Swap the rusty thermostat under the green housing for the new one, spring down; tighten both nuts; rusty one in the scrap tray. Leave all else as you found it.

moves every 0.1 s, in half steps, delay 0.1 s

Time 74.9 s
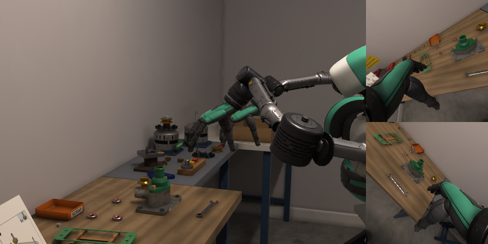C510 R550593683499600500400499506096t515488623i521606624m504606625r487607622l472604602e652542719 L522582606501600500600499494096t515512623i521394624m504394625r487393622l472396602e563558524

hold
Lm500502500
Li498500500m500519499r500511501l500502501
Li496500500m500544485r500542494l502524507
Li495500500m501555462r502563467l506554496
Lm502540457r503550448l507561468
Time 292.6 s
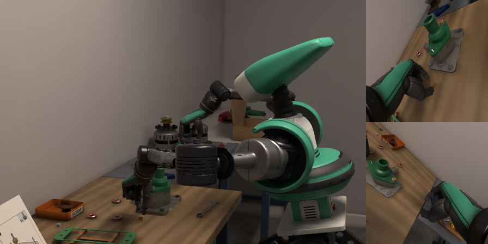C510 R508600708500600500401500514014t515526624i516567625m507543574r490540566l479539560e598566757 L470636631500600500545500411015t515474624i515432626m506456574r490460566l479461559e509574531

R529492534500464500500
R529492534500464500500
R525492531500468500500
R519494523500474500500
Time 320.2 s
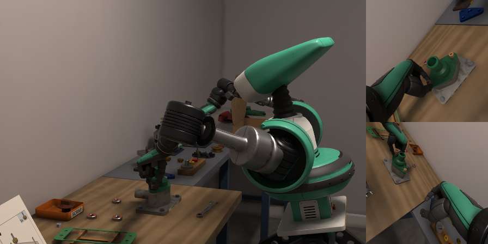C510 R516598718500600500402500478014t515526624i516567625m507543574r490540566l479539560e613578756 L478623650500600499573499432001t515464624i516441625m507456565r490459558l479460553e500554552

L500498500502580500500t500493498i501508498m500499498
L498498500502562499500t500498499i500503499m500500501
L498498500500536498500t501500500i500499500r500500501l500501501
L500500500500488500500t500501500e503486503
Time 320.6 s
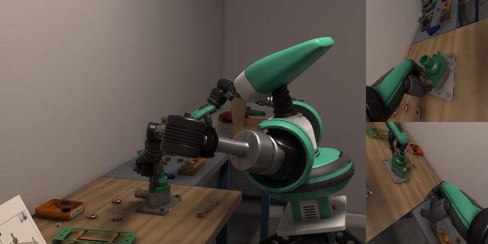C510 R516598718500600500402500478014t515526624i516567625m507543574r490540566l479539560e613578756 L478623650500600500530500405003t515465624i516440625m507456564r490459557l478459552e501561545

L500500500500444500500i500499500
L502498500500422500500e499474520
L502498500502410500500
L502500500502402500500e488466559
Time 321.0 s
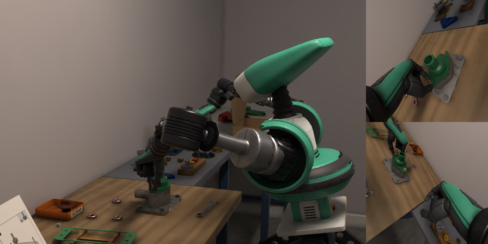C510 R516598718500600500402500478014t515526624i516567625m507543574r490540566l479539560e613578756 L478623650501600499564499423004t515466624i516439625m507456565r490459558l478460553e501557547

L500500500502394500500
L500500502500388500500e484464601
L500500502500386500500t501500500
L500500500500384500500i500502500e492482611
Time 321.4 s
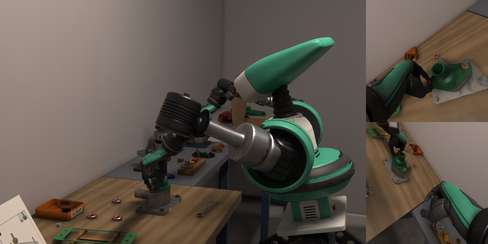C510 R516598718500600500402500478014t515526624i516567625m507543574r490540566l479539560e613578756 L478623650501600501600500491005t515467624i516438625m507456565r490459558l478460553e498551562

L500500498498384500500
L502500500498388500500t501500500i500500501m499501509r500501508l501501507e498506600
L502500500498414500500t500498500i500499500
L502500500498452500500t500494499i500504499m500500506r500500505l501500504e505498538
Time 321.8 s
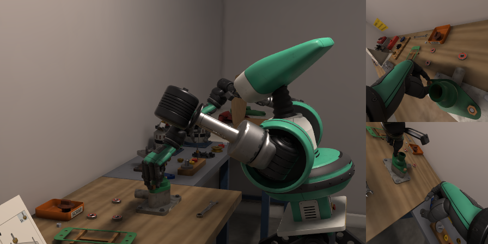C510 R516598718500600500402500478014t515526624i516567625m507543574r490540566l479539560e613578756 L478623650499600501576500565005t515468624i516439626m506457570r490460563l479461557e496549584

L500500498499516498500t500489497i501510497m500499498r500499498l500499498
L500500498499576498500t502487496i502512496m500500497r500500497l501500497e504482448
L500500498498608500500t501487496m500500497r500500497l501500497
L500500500500616502500m500500497r500500497l501499498e505496402
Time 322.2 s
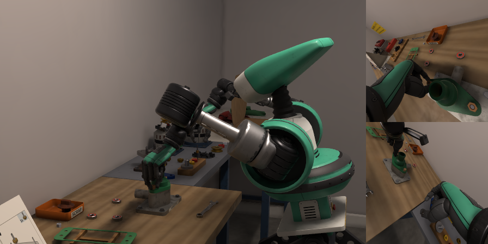C510 R516598718500600500402500478014t515526624i516567625m507543574r490540566l479539560e613578756 L478623650500600500589500546002t515466624i516442625m506457571r490459563l479461557e497548583

L500498500500616500500m500500497l500500498
L500498498498616500500m500500497r500500497l500500498e511524387
L500500498500614500500m500500497l500500498
L500498500500612500500m500500497r500499497l500499498e516536409
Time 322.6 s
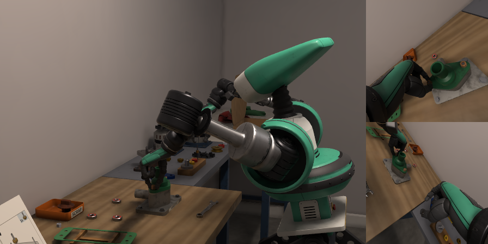C510 R516598718500600500402500478014t515526624i516567625m507543574r490540566l479539560e613578756 L478623650501600499594499465001t515465624i516442625m506456567r490459559l479460554e499550562

L500498498500602502500
L500498500501590502500m500499497r500499498l500499498
L500500500502580500500t500492497i501509497m500499498l500499499
L500498500502564499500t500498499i500503499m500500501r500500501l500500501
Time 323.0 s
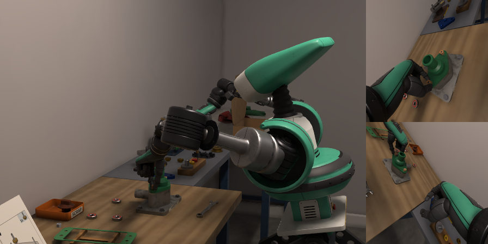C510 R516598718500600500402500478014t515526624i516567625m507543574r490540566l479539560e613578756 L478623650500600499549499413001t515464624i516441625m507456564r490458557l478459552e501557548

L500498500500544498500t500501500i500499500
L500498500500522500500t500501500
Lt500502500i500499500
Lt500501500
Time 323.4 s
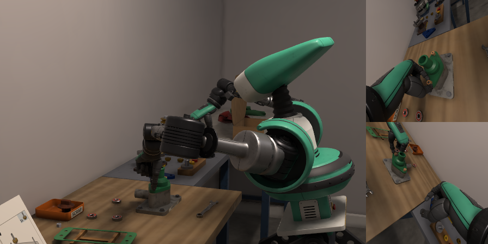C510 R516598718500600500402500478014t515526624i516567625m507543574r490540566l479539560e613578756 L478623650500600500523500403004t515467624i516439625m507456565r490458558l478459553e501562546

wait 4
L500502500
hold
hold
L502500500500486500500e504486501
L500500498500470500500
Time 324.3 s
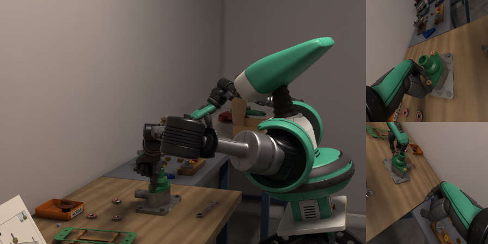C510 R516598718500600500402500478014t515526624i516567625m507543574r490540566l479539560e613578756 L478623651500600500524500403005t515467624i516439625m507456565r490458558l478459553e501562546

L500500498500448500500i500499500
L500500498500428500500
L502500500500414500500
L501500502502402499500
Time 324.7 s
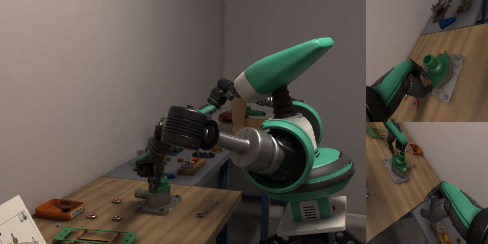C510 R516598718500600500402500478014t515526624i516567625m507543574r490540566l479539560e613578756 L478623650500600500562500422005t515467624i516438625m507456565r490458558l478459553e502557547

L500500502502394500500
L498500500502392500500e486466593
L500500500500392500500
L502500500500390498500e493478607
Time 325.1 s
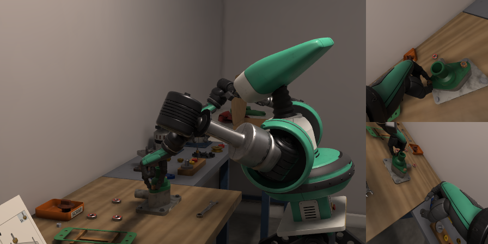C510 R516598718500600500402500478014t515526624i516567625m507543574r490540566l479539560e613578756 L478624650500600501599500486007t514469624i516438625m507456565r490458558l478459553e498550561

L501500502500390498500i500501500
L500500502500392500500t504497499
L499500504500406500500t506498500i500503500m500500509r500501508l501502507e499510580
L499500506502432499500
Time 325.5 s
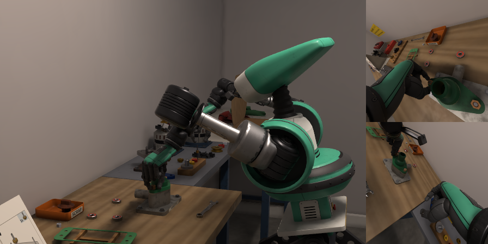C510 R516598718500600500402500478014t515526624i516567625m507543574r490540566l479539560e613578756 L478624649500600500581501559006t507469623i516439625m507456566r490459558l478459553e497549582

L498498508502482499500t509500501i499500500
L498498508500548498500t510496500i500503499m500500501r500500501l500500501
L496498507500594498500t511491499i501507498m500500497r500500497l500500498e502486431
L497498505500612500500t510487497i502511496l501500497e504490406
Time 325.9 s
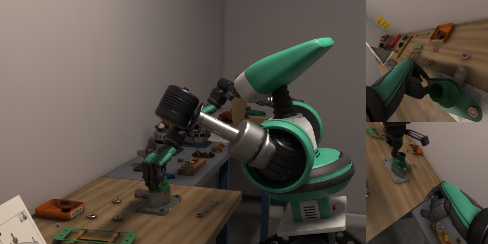C510 R516598718500600500402500478014t515526624i516567625m507543574r490540566l479539560e613578756 L478624650500600499584500555005t507468623i516440625m507456574r490460566l479461559e497549585

L499498504500616500500m500500497r500500497
L501500502500616498500t506485496m500500497r500500497l501499497e509518387
L501500502500614498500m500500497
L501500502500612500500t503490497i502511496m500500497r500500497l500500498e516534401
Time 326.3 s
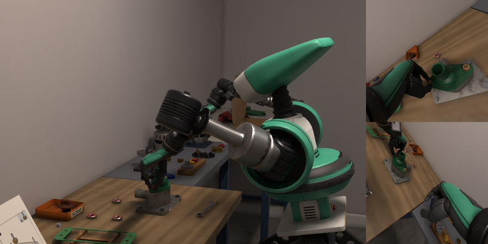C510 R516598718500600500402500478014t515526624i516567625m507543574r490540566l479539560e613578756 L478624650501600499597499474001t513465623i516442624m507456569r490460561l479461556e498550564

L501500502500606500500t502491498i501510497m500500497r500500497l500500498
L502500500500594500500t502490497i502511496m500500497l500500498
L504500501500586500500m500500497r500499497l500499498
L502500500502572500500t501495498i501506498m500500499r500500499l500500499e501526480
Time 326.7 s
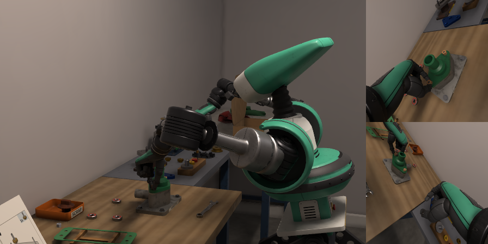C510 R516598718500600500402500478014t515526624i516567625m507543574r490540566l479539560e613578756 L478624650500600499555499416001t512464624i516441625m507456566r490460558l479461553e501557548

L502500500502554500500t500501500i499500500m500500502r500500501l500500501
L502500500500514500500i500499500m500500502
L504500499500464498500t501501500i500499500
L502500499500430500500
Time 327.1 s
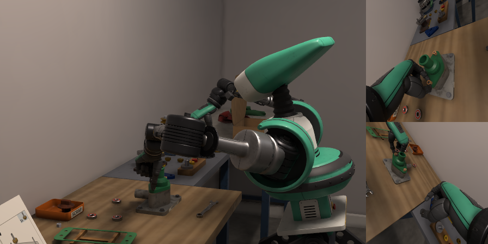C510 R516598718500600500402500478014t515526624i516567625m507543574r490540566l479539560e613578756 L478623650500600500533500406003t512466624i516440625m507456567r491459559l479460553e501561546

L500500500500414500500
L500500500500406500500
L498500500502398500500e485468569
L500500500502390500500e486460591
